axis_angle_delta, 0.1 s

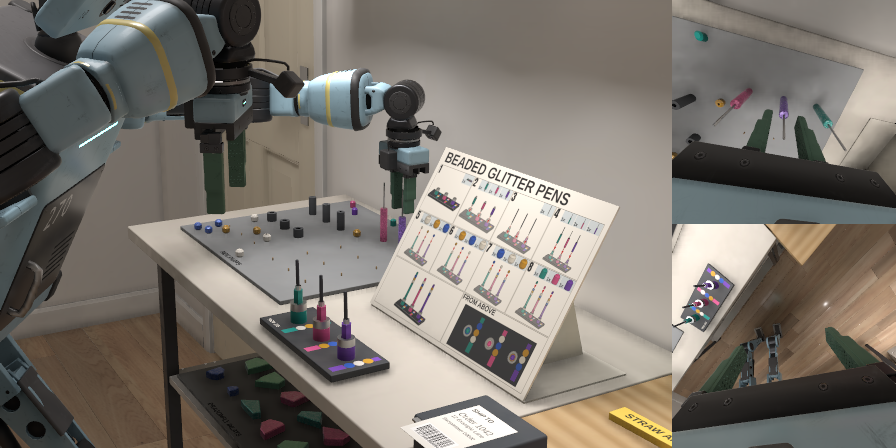R 424 -288 1133, 0 0 -100, 0 -100 0, 110. L 603 464 904, 0 0 -100, 58 -81 1, 32. Base. Camera 688 -1443 1454, -11 95 -30, 99 11 0

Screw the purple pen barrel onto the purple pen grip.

right position: 0.0 0.0 0.0
left position: 0.0 0.0 -2.4; rotation: -0.14 -0.82 -0.55 0.1
